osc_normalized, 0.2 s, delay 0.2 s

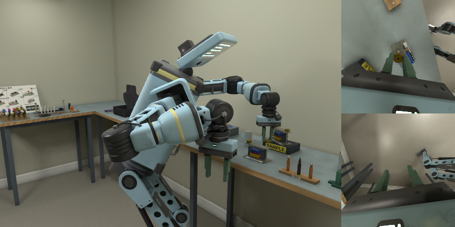R 228 -504 170, 0 0 -100, -88 47 0, 49. L 527 58 123, 0 0 -100, -100 -3 0, 24. Base. Camera 157 -1325 541, -9 97 -20, 100 9 -1

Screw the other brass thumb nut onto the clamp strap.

[0.000, 0.000, 0.000, 0.000, 0.000, 0.000, 0.10, 0.002, 0.001, -0.042, 0.000, 0.000, 0.000, 0.99, 0.000, 0.000, 0.000]
